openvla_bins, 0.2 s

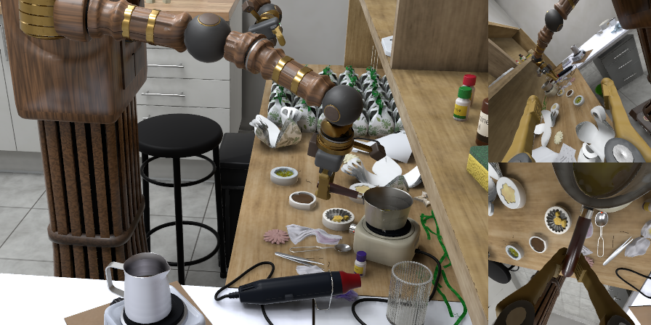R 161 54 1247, -6 74 67, -37 60 -70, 6. L 44 -305 1645, -14 57 -81, -91 25 34, 100. Camera 704, 1 -90 -44

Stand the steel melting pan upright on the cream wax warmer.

128 128 128 128 128 128 0 128 128 128 128 128 128 255
